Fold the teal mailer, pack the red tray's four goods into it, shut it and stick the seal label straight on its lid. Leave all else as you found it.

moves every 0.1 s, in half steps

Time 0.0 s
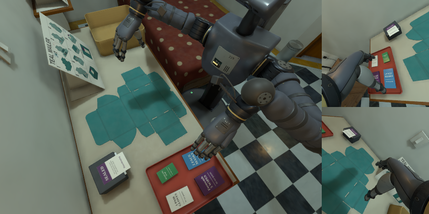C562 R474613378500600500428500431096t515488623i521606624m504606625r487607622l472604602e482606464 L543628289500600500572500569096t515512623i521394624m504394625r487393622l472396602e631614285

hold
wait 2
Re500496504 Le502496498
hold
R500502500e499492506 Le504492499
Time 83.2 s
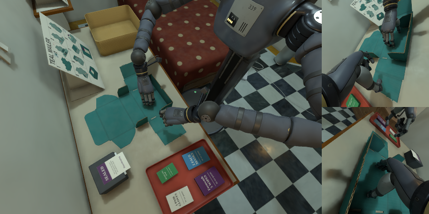C562 R489679365498600498536499407088t511496624i520598625m502599624r488599622l472598606e494615463 L518660319493600505595508470036t515488613i515418614m506457574r490460566l479461560e612586279

L502512466501536504500t500497499i500505498m500500499e508488497
L504514468501536504500t500500499i500500499m500499500e514524502
L506522468501542504500t500498499i500502499m500500499e519552506
L508530465501546506500t501488497i502511496m500500498r500500498l500500498e515568512
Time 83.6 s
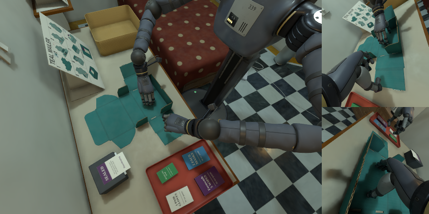C562 R489679365498600498536499407088t511496624i520598625m502599624r488599622l472598606e494615463 L520662312490599508583512445032t515485610i515421611m506456574r490460566l479461560e615590280

L506542468503538504500t501479495i503520493m500500497r500500497e506562515
L503560478502522502500t502478494i504520492m500500497r500500497l501500497
L501566488t500508498i499491500m500500502r500500502l500500502
L499556494m500500502r500500502l500500502
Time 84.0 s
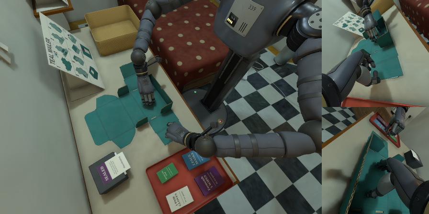C562 R489679365498600498536499407088t511496624i520598625m502599624r488599622l472598606e494615463 L522673307490599511571515431004t517467605i519439604m506456571r490460564l479461557e614601283

L496534498m500500502
L496516500500500500500m500500501r500500501
Lt500502500
Lm500500501
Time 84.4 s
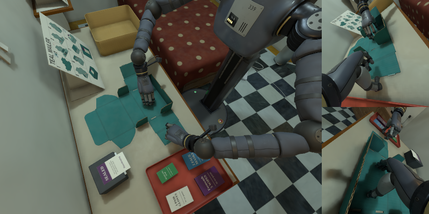C562 R489679365498600498536499407088t511496624i520598625m502599624r488599622l472598606e494615463 L522677307489599511571515431028t516483606i516423607m506456574r490460566l479461559e614603284

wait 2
L494504499
L492506499
L490506499
hold
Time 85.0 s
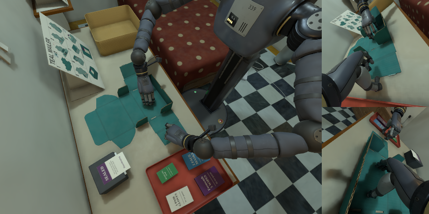C562 R489679365498600498536499407088t511496624i520598625m502599624r488599622l472598606e494615463 L521677307489599511571515431028t516483606i516423607m506456574r490460566l479461559e613604284

hold
hold
L496518500
L496530501
L496534501500502500500
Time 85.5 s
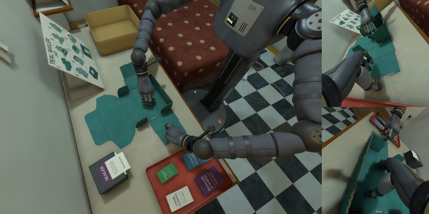C562 R489679365498600498536499407088t511496624i520598625m502599624r488599622l472598606e494615463 L522680307489599511571515431028t516483606i516423607m506456574r490460566l479461559e613605285

L494528501
L491518505500500500500
R506548517 L489512511
R506548515 L486512516
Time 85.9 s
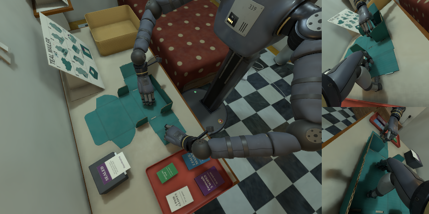C562 R490679365497600498536499407088t511496624i520598625m502599624r488599622l472598606e494615463 L521683308489599510571515431028t516483606i516423607m506456574r490460566l479461559e612607285

R506548513 L486510516
R506548513505496495500 L488502515
L490494515
L488484513e499484494
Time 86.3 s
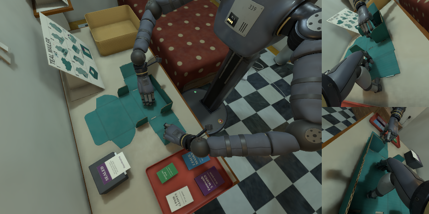C562 R490679365498600498536499407088t511495624i520597625m502598624r488599622l472598606e494616463 L520682309489599510571515431031t515486608i516423607m506456574r490460566l479461559e611606285

L488476513t502496498e499484494
L486476516504500502500e500490496
L486478518t503495497
L485478520506500503500t503494497
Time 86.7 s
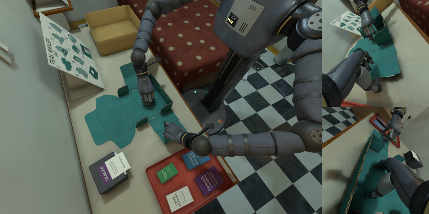C562 R490679365498600498536499407088t511494624i520597625m502597624r488599622l472598606e494616463 L520677310488599511571516431031t515486608i516423607m506456574r490460566l479461559e612603284

L483478522507500505500t503494497
L483482524507500505500t502494497
L483486526507500505500t502494497
L480488528507500505500
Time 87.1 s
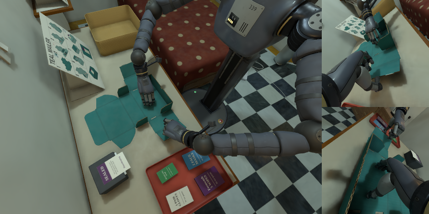C562 R490679365498600498536499407088t511494624i520596626m502597624r488599622l472598606e494616463 L519671311484598514570521432028t516482606i516423607m506456574r490460566l479461559e613603283

L480492528507500505500
L482494528507500505500t501498499
L483498524
L486504516504500500500t501502501
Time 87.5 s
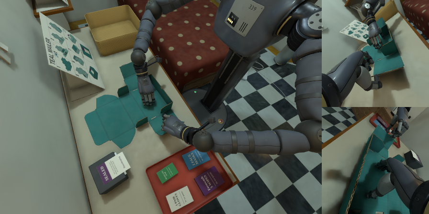C562 R490679365498600498536499407088t511495624i520597625m502598624r488599622l472598606e494616463 L516667315481597518569526433023t517478604i516423607m506456574r490460566l479461559e613603283

hold
L493512507t500504501
L496514503502502500500t500504501
L503516488t500504501
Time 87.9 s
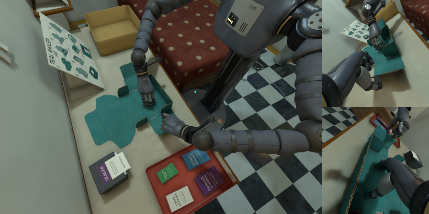C562 R490679365498600498536499407088t511495624i520597625m502598624r488599622l472598606e494616463 L516667316480596518569527433026t516481606i516423607m506456574r490460566l479461559e613603284

L511518473t500503501
L514526466t500502501
L512534465
L509546475t500499500
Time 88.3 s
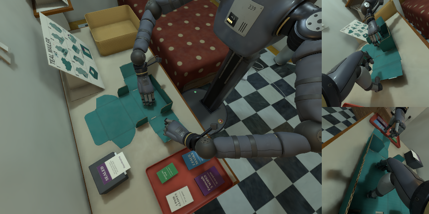C562 R490679365498600498536499407088t511495624i520597625m503598624r488599622l472598606e494615463 L520671310480596519568527432029t516484607i516423607m506456574r490460566l479461559e616605284

L502552486e495520509
L497548494e491516509
L494538497
L496522500
